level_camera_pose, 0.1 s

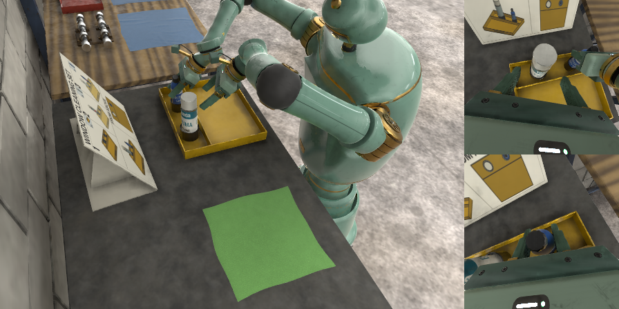R -165 772 982, -63 77 -12, -18 1 98, 39. L -39 680 844, -65 76 3, 4 0 100, 80. Base. Camera 1686, 5 75 66, 100 -7 0
R459693495437577488482501598039 L490670461435576503504500600080 B500500500

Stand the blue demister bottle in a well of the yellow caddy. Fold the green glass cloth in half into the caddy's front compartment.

R459695495437577488482501598029
